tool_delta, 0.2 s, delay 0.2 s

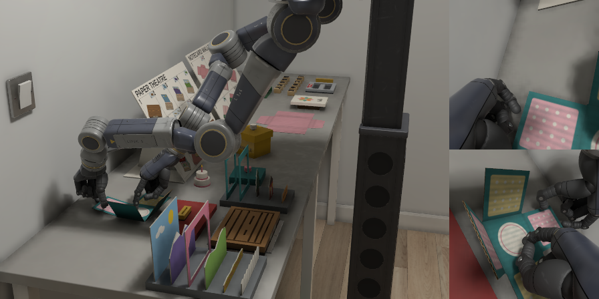R -177 670 1426, 5 100 0, -97 5 -25, 0, tips 33 78 94, 29 109 122, 6 40 64, -10 37 59, -22 37 55. L -326 673 1406, 8 98 -16, 44 -18 -88, 33, tips 15 -13 109, 16 -80 110, 6 -43 74, -10 -40 66, -21 -39 60. Base. Camera 683, 0 35 94, 100 0 0

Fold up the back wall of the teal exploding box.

R499498505503499500500t501500500i500497501m500500501r500500500l500500500 L499499505500499500501t500500501i500500500m500500500r500500500l500500500 B500500500
